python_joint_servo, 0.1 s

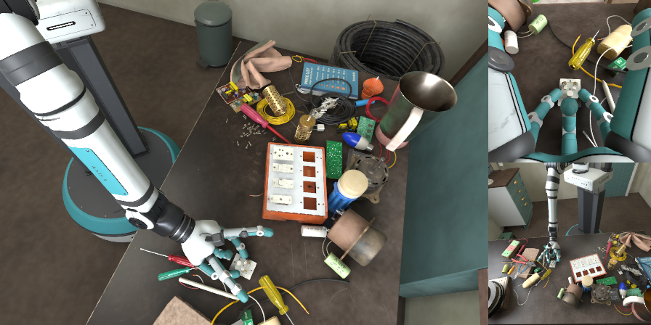R joints -17 75 86 -31 -40 155, 719 295 26, 64 54 -54, 5 -73 -68, 93, tips 0 -118 127, 111 -37 129, 14 19 149, 12 -17 93, -21 -8 150. Torso joints 774. Camera 821 240 723, -43 23 -87, 43 90 2
arm.servo_j([-0.305, 1.313, 1.494, -0.535, -0.699, 2.712])
arm.gripper.move(0.093)
arm.move_thumb(0.000, -0.118, 0.127)
arm.move_index(0.111, -0.037, 0.129)
arm.move_middle(0.014, 0.019, 0.149)
arm.move_ring(0.012, -0.017, 0.093)
arm.move_little(-0.021, -0.008, 0.150)
torso.move(0.774)

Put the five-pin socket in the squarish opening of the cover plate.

arm.servo_j([-0.333, 1.230, 1.537, -0.495, -0.556, 2.698])
arm.gripper.move(0.091)
arm.move_index(0.112, -0.037, 0.129)
arm.move_middle(0.012, 0.017, 0.148)
arm.move_little(-0.018, -0.006, 0.148)
